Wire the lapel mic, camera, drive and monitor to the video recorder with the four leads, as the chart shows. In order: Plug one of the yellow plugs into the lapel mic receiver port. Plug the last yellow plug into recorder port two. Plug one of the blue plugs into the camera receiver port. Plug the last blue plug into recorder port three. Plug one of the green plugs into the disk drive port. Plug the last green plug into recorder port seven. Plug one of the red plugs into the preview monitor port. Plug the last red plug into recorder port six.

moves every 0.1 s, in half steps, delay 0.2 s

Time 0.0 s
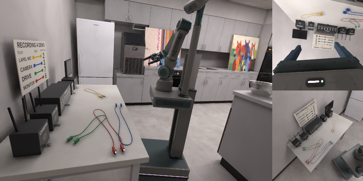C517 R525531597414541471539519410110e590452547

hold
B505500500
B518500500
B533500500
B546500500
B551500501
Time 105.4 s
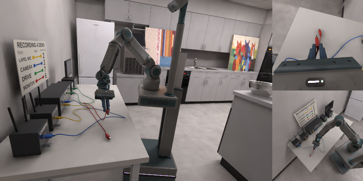C517 R467591435525572435414485450010e477480522

R452502573497522517500e482504584
R459502568498520516500e514480529
R451500574498522518500e538462489
R441500585498526523500e543462478
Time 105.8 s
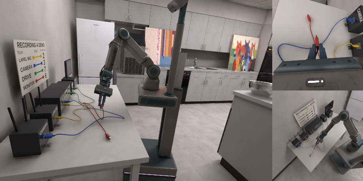C517 R454592452501571429410470469010e471480544

R435498594498530526500
R434496596501530526500
R437498597502530525500
R440500598504530524500
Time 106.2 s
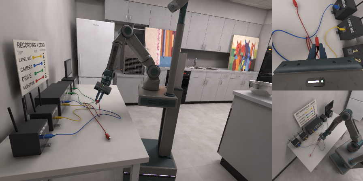C517 R442592469476568430411455487010e479473541

R440500598505530526500
R441498599507530524500
R442498601508530523500
R443498603508530523500
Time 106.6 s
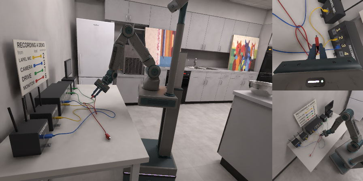C517 R428592490449562440420440505010e481471541

R445500601511528524500
R448500602513528523500
R449498604512530521500
R450498605513530520500
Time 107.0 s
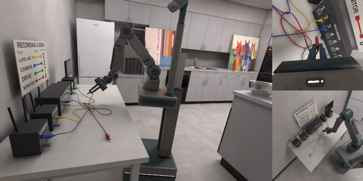C517 R416591512428555458435426516010e478474541

R450498605516530521500
R453498606518530519500
R454498608518528519500
R455498606518528517500
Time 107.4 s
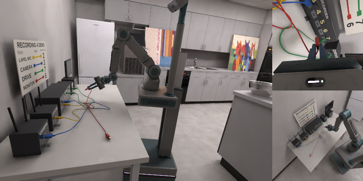C517 R405591535413546481451415520010e473478542

R457498608520530516500
R459498609520530516500
R461498608521528513500e471536510
R461498608522528512500
